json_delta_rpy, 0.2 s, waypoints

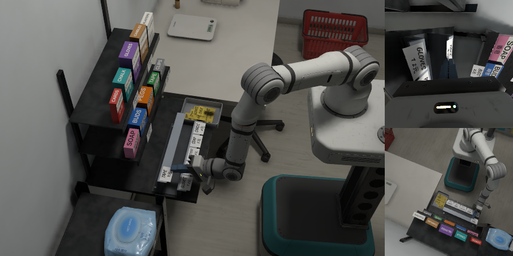R 641 224 63, 93 -15 -34, 35 9 93, 0. Camera 487 1201 1446, 6 -65 -76, -100 -9 0

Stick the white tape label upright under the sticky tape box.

{"arm": {"position": {"x": 1.1, "y": 0.3, "z": 4.7}, "rotation": {"roll": 0.1, "pitch": 0.1, "yaw": 0.0}}}
